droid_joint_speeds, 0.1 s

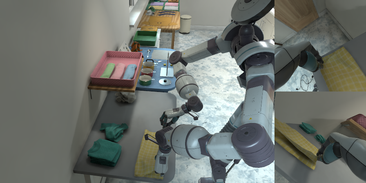R joints 70 24 -113 123 -14 -92 102, 462 91 820, 37 5 -93, 91 18 37, 0, tips 20 50 154, 30 63 155, 6 60 154. L joints 86 78 -108 115 63 -66 139, 474 428 813, 3 -49 -87, 4 -87 49, 0, tips 21 -51 153, 30 -67 155, 6 -62 154. Torso joints 535. Base. Camera 456 1285 1892, 13 -82 -56, -99 -15 -1

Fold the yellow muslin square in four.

[-0.09, -0.04, -0.03, -0.04, -0.08, -0.03, 0.02, 1.00, 0.000, 0.000, 0.000, 0.000, 0.000, 0.000, 0.000, 0.000, 0.000, -0.07, 0.02, -0.02, 0.00, -0.07, 0.08, 0.02, 1.00, 0.000, 0.000, 0.000, 0.000, 0.000, 0.000, 0.000, 0.000, 0.000, 0.000, 0.000, 0.000, 0.00]
